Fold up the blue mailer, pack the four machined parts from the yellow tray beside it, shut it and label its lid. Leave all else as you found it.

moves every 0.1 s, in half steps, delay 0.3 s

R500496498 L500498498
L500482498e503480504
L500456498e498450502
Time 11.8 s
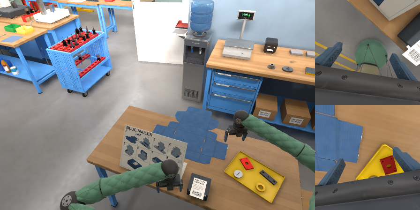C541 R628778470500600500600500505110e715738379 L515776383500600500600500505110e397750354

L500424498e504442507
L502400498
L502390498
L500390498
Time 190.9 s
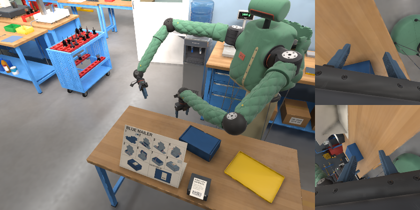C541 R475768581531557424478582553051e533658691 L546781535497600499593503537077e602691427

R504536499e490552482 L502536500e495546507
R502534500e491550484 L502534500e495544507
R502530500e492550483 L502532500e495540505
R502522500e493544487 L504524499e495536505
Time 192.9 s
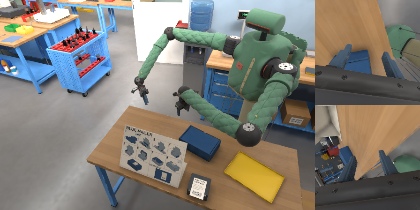C541 R475785581531557424478582553051e533676692 L547759524502599516585490552071e616693411

L508382431519482492495e559474461
L509398412521480492500e569480459
L509416396521480492500
L510438381521482492500
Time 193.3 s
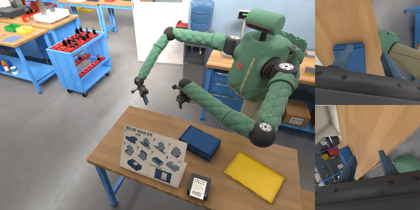C541 R475785581531557424478582553051e533676692 L547732514505596529577478560066e627684402

L513464375519482492496
L514482367519482492500e581514469
R502496500 L512492367517482492500
L511496363517484492500
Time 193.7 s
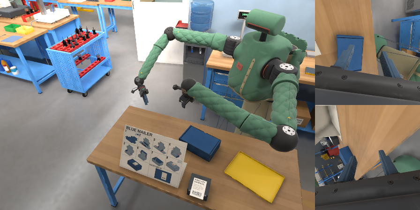C541 R475785581531557424478582553051e534676692 L548715494505590543567465566061e645681392

L514498367517484492496
L514500367517484492500e556510486
Re490510482 L512498367515484495500
L512496369515484495500
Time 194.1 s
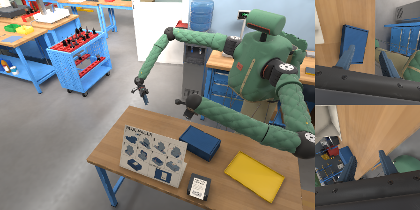C541 R475785581530557424478582553051e534676692 L550712466504583555556453568057e664683386

L512498369515484493496
L514504367517482492500
L510506371517484492497
L512520371517482492500e498514500
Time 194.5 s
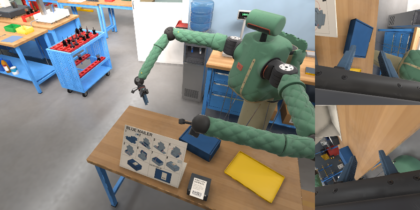C541 R475785580530557424478582553051e533676692 L552712438500576565545442568053e677684383

L511534375517482492500
L510552388517482494500
L509572394519480492496
L507588413519482492500e471538508
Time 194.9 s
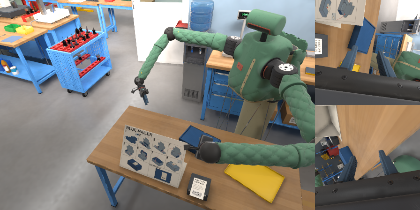C541 R475785580531557424478582553051e533676692 L554715409496567574533431564046e684687382

L505600425517482492500e465540509
L506610438515482493500e459550510
L507616443515484493496e454560515
L506614450515484495500e444560516
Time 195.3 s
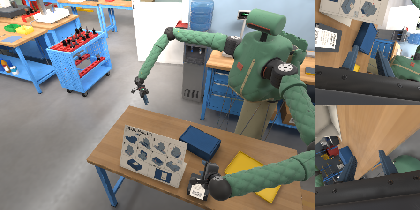C541 R475785580530557424478582553051e533676692 L556729387488557582521421558042e684693383

L503606456513486495500e441556520
L503588465511488494500e441550522
L501560477507490496500
L502530489
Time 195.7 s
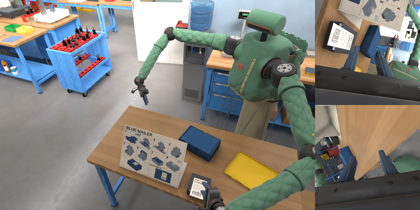C541 R475785580530557424478582553051e533676692 L557753373481547586510414550038e679703384

L504506499500498500500
hold
L501496504
L499500504500500500500
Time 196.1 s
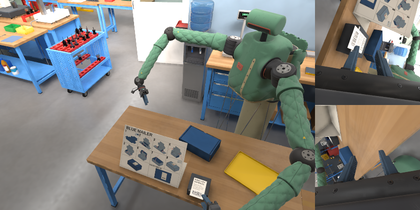C541 R475785580531557424478582553051e533676692 L557768367476542587505410544038e674710387

L500516508504500501500
L502534512511500502500
L503552516515500503500
L502562522517500505500e450580535
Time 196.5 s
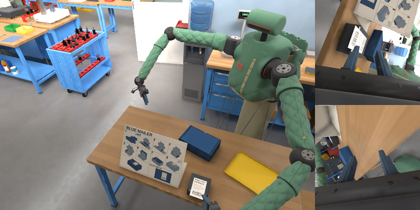C541 R475785580530557424478582553051e533676692 L557768367476542587504411544038e674710387

L499558535517498505500e460586535
L497552547515500503500
L494528550509500502500e482546522
L493508544e491534516
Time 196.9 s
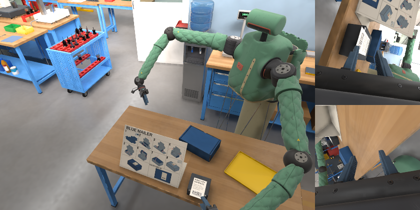C541 R475785580531557424478582553051e533676692 L557778370475533591507407536038e670720390

L496498529e488524513
L497498517
L500498508
hold
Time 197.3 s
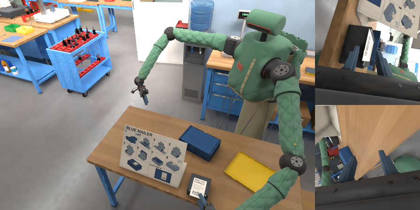C541 R475785580531557424478582553051e533676692 L556786379475526593508405529038e672730393

L500496502500500500472
hold
hold
hold
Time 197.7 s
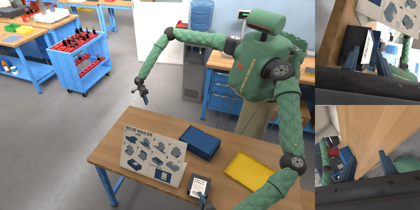C541 R475785580531557424478582553051e533676692 L555786381475526593508405529038e672731394

L503496504
hold
hold
L502496502500500500492
